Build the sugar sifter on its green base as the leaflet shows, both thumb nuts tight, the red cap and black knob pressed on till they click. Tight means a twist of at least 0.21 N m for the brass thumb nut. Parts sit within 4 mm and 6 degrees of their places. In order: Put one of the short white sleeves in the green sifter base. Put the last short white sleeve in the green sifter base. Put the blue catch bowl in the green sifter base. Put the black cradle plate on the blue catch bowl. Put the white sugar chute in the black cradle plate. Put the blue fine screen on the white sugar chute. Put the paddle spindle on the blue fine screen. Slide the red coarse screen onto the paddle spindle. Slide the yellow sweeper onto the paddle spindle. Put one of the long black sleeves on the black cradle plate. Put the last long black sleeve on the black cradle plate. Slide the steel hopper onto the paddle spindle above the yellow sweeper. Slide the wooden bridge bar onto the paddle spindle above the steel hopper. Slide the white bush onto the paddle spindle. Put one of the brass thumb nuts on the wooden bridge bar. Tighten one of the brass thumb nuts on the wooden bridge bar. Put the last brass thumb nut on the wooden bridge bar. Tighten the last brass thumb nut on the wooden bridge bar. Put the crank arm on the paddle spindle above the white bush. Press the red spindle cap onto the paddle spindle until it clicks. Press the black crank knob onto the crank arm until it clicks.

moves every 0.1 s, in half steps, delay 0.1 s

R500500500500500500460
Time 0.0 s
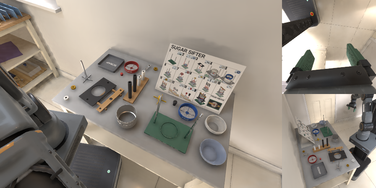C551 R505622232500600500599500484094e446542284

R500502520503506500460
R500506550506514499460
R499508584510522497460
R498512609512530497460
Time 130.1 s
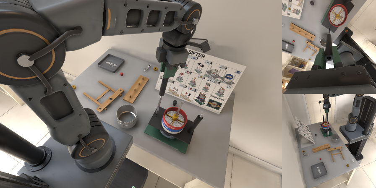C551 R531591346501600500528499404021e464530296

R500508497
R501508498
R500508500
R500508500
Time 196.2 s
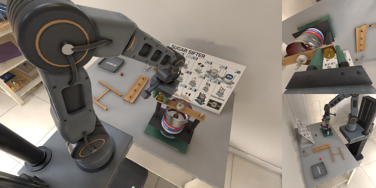C551 R531626345501600500420500560038e473531303

R500500500501428498500
R500500500498396499500
R500500500498386499500
R500500500500386500500
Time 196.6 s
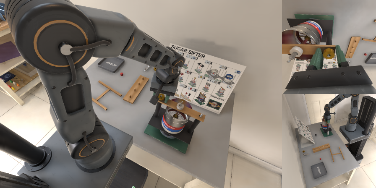C551 R531626345501600501401501517038e473531303

R500500500500386500500
R500500500498386499500
R500500500498388499500
R500500500499386502500
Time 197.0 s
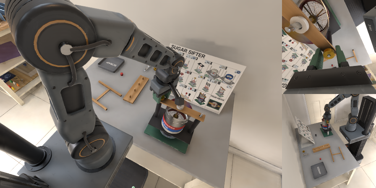C551 R531626345502600501424502435038e473531303

R500500500499386502500
R500500500498386499500
R500500500498388499500
R500500500500388500500
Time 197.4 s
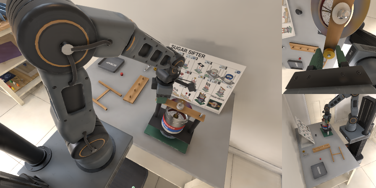C551 R531626345501600500512500401038e473531303

R501500498500386500500
R501500498500386500500
R500500500498386499500
R502500501498388499500
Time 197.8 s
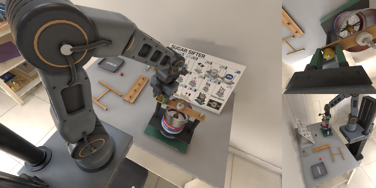C551 R531626345501600501578500437038e473531303

R500498500500386500500
R500500500500386500500
R500500500498386499500
R500500500498386499500
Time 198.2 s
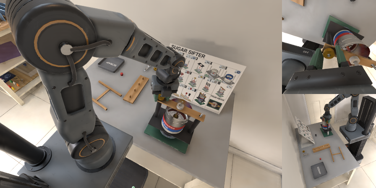C551 R531626345501600501598499520038e473531303

R500500500500386500500
R500500500500386500500
R500500500498388499500
R500500500498388499500
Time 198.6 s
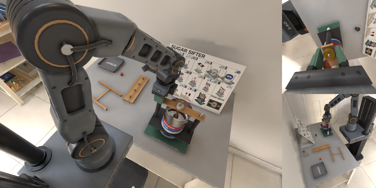C551 R531626345501600501538499593038e473531303

R500500500500386500500
R500500500500412500500
R500500500500460500500
hold
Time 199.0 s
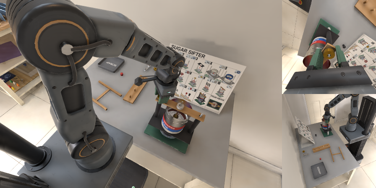C551 R531626345501600501470500596038e473531303

hold
R500500500500500500462
hold
hold
hold
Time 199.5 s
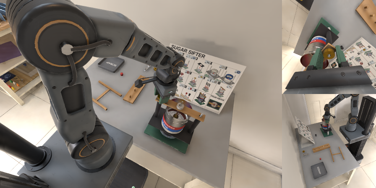C551 R531626345501600501466500594038e473531303

hold
hold
R500500500500508500500
R502500501500550500500
